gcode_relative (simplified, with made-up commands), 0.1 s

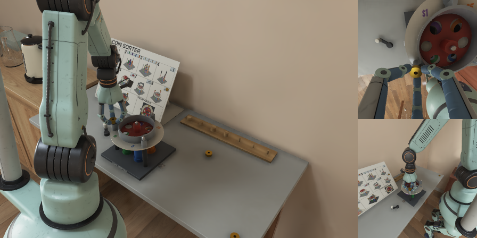R 283 190 161, -1 0 -100, -59 -81 0, 22, tips 0 -22 146, 14 9 146, -16 9 146. Base. Camera -310 -558 847, 64 48 -59, 61 -79 1

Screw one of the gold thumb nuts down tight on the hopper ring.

G91 G1 X0.0 Y0.0 Z0.0 A0.0 B0.0 C10.1 S27.9
M100 (thumb) 0.0 -1.6 0.3
M100 (middle) -1.7 1.4 0.4
